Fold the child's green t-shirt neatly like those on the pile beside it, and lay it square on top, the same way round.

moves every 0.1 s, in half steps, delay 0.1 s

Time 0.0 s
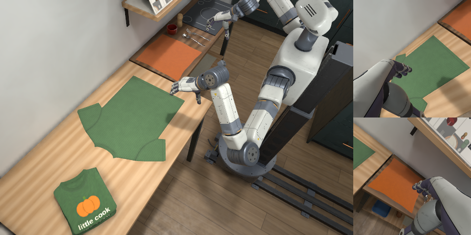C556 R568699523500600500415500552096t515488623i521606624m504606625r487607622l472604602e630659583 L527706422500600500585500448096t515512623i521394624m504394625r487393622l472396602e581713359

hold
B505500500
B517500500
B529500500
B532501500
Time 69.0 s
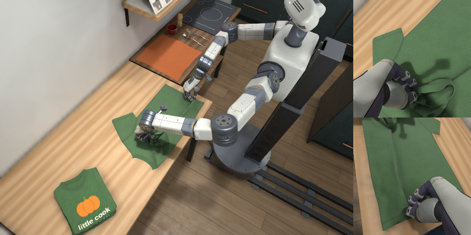C556 R544772472527595487407523473002t516540625i521557626m505557626r487559622l471561611e594722558 L488771406532593484569465437004t514461623i521445626m504441625r486441623l470440610e560693371

R496496499512500520500t500491499i500507499m499507499r501505500l502505499 L497498507511494527500t500508500i500491499m500493500r501493499l501493499
R495496497512500520500t500497500m500503500l501504499 L497498505511494527500
R495496497509500519500r500501500 L497496505510494525500i500498500
R496496499509500519500 L497498505510496523500t500499500
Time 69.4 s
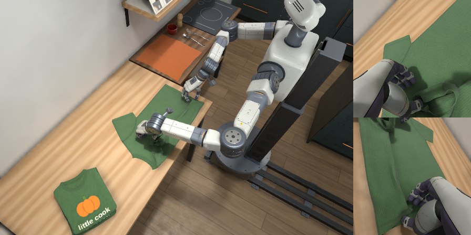C556 R542772472513599494404511474032t515523624i521570625m504570625r488570622l472572609e593719558 L486771408515599493576484438036t515479624i521428625m504428625r487429622l472426609e570705364

R498498498507500517500i500500501e499504494 L497498505507496519500
R498498498506500513500e503516495 L498500502507496515500
L500500502504498510500
L500500500
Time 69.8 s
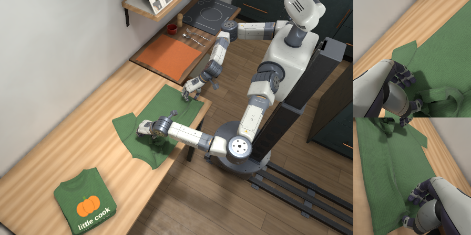C556 R541771472501600500403501474032t515523624i521570626m504570625r487570622l472573609e593720557 L485770409502600499580498439036t515478624i521428626m504428625r487427622l472425609e577714362

hold
hold
hold
R500488500500500502500 L500490500
R498474502499500504500 L498480500500498500500
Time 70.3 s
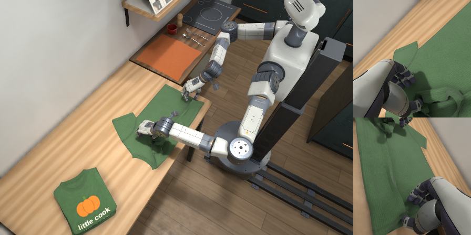C556 R541771472501600500403501474031t515523624i521570626m504570625r487570622l472573609e593720557 L485770409500600500580500440036t515478624i521428626m504428625r487427622l472425609e578715361

R492462503499498504500 L498472500
R489456506499498504500 L500468498500496500500
R481452507499498506500 L505466493
R475456510497498507500 L511466490502496500500
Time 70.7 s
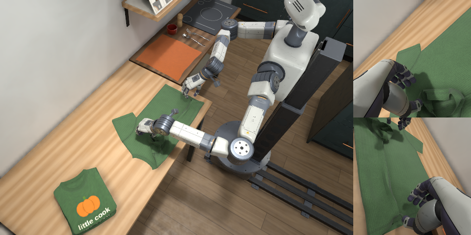C556 R539763472497600499404497473031t515523624i521570626m504570625r487570622l472573609e592715558 L485764409499600500581500441036t515478624i521428626m504428625r487427622l472425609e579715361

R464458514497498507500 L517468483502496500500
R454462518497496509500 L525472478500496498500
R447468521497496509500e502492510 L530480475500496498500
R443474522497498509500 L532486474500494500500
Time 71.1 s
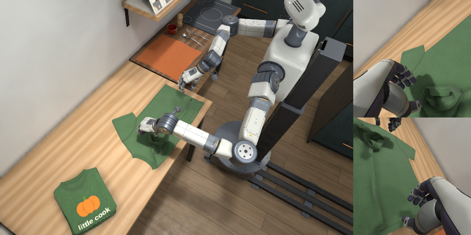C556 R532755475493600498404492472031t515523624i521570626m504570625r487570622l472573609e592712560 L488759406500600500582500443036t515478624i521428626m504428625r487427622l472425609e583719361

R445482523497498507500 L532492474e536518494
R447484521497498507500 L530498475500496498500
R453490520499498506500e498484502 L529504477500496498500
R456494517499498506500e496474501 L527506479
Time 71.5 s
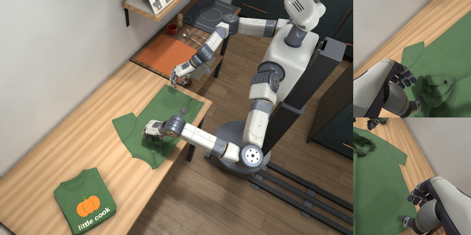C556 R521751479488599496405487470031t515523624i521570626m504570625r487570622l472573609e592711561 L495757400500600500584500446036t515478624i521428626m504428625r487427622l472425609e590723359

R462496514499498506500e499474504 L524506484500498500500
R470496513499498504500e498486500 L518506487500498500500
R483500509 L511506492
R494500503498500502500
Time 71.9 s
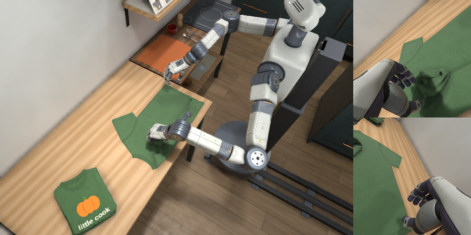C556 R513750483484599495406483469031t515523624i521570626m504570625r487570622l472573609e592706561 L500758397500600500585500448036t515478624i521428626m504428625r487427622l472425609e595727359

hold
R500500500 L500500500
hold
L506502499500502498500
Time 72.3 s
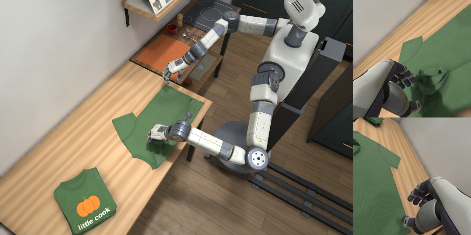C556 R512750483483598494407482469031t515523624i521570626m504570625r487570622l472573609e592707561 L500758396500600500585500448036t515478624i521428626m504428625r487427622l472425609e596727359

L516508499497506496500
L527516502495508495500
L533522503495512493500
L533526503492514491500
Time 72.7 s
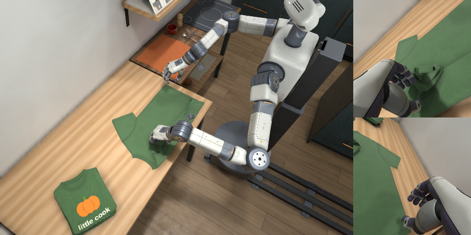C556 R512750483483598494407482469031t515523624i521570626m504570625r487570622l472573609e592707561 L505761396504600497582495443036t515478624i521428626m504428625r487427622l472425609e598728359

L529532503492514491500
L523534504494514491500
L517532503494512491500
L505524507497508494500
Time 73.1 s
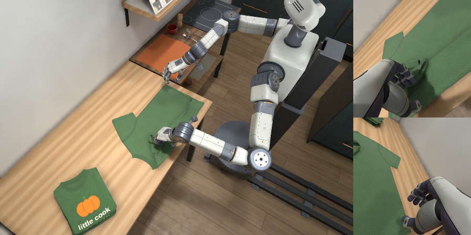C556 R512750483483598494407482469031t515523624i521570626m504570625r487570622l472573609e592707561 L510768397510599492576487436036t515478624i521428626m504428625r487427622l472425609e599727359

L494512511
L484506515
L479502518
L475504522e470482501
